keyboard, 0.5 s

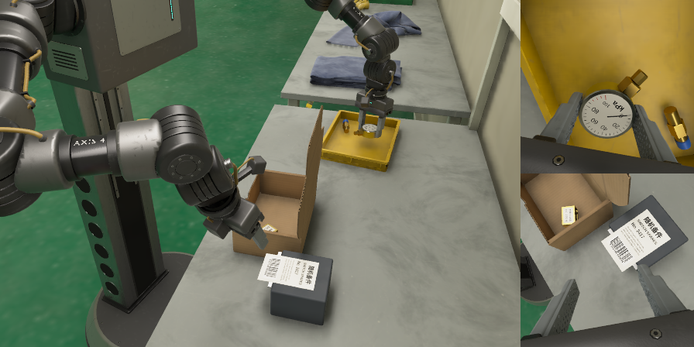R -28 551 608, 27 89 38, 80 1 -60, 69. L 359 692 1262, 0 100 0, -68 0 74, 57. Base. Camera 750, 0 57 82, 100 0 0

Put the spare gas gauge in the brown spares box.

L> a72 r55 s36 q3 x10
